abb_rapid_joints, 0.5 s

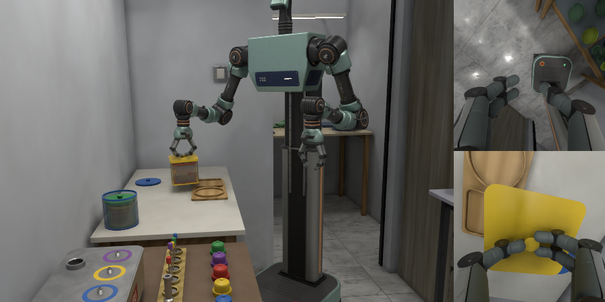R joints -5 27 113 26 -104 35, 391 -347 957, 3 -3 -100, 91 -41 4, 10, tips 0 -13 128, 12 14 130, -12 14 130. L joints -26 10 138 10 -111 98, 261 257 972, 0 0 -100, 0 -100 0, 31, tips 0 24 146, 12 -23 147, -12 -23 147. Torso joints 870. Base. Camera 1609 995 1323, -74 -65 -19, -66 75 -3
T_ROB_R: MoveAbsJ [-5.1,27.2,113.2,26.4,-104.1,34.5], vmax, fine, tool0;
T_ROB_R: g_MoveTo 10.1;
T_ROB_R: Set_thumb [0.0,-13.4,127.6];
T_ROB_R: Set_index [11.5,13.9,129.8];
T_ROB_R: Set_middle [-11.5,13.7,129.9];
T_ROB_L: MoveAbsJ [-26.3,10.5,137.5,10.1,-110.6,98.2], vmax, fine, tool0;
T_ROB_L: g_MoveTo 30.6;
T_ROB_L: Set_thumb [0.0,24.5,145.7];
T_ROB_L: Set_index [11.5,-23.2,146.6];
T_ROB_L: Set_middle [-11.5,-23.2,146.6];
Set_torso [870.2];
Set_base [0.0,0.0,0.0];

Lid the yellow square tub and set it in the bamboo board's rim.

T_ROB_R: MoveAbsJ [-11.9,29.6,119.8,27.7,-102.7,45.1], vmax, fine, tool0;
T_ROB_R: g_MoveTo 0.0;
T_ROB_R: Set_thumb [0.0,0.6,118.3];
T_ROB_R: Set_index [11.5,0.7,122.6];
T_ROB_R: Set_middle [-11.5,0.3,122.6];
T_ROB_L: MoveAbsJ [-26.3,10.6,137.4,10.1,-110.5,98.3], vmax, fine, tool0;
T_ROB_L: g_MoveTo 30.8;
T_ROB_L: Set_thumb [0.0,25.2,146.2];
T_ROB_L: Set_index [11.5,-23.2,147.0];
T_ROB_L: Set_middle [-11.5,-23.2,147.0];
Set_base [0.1,0.0,0.0];
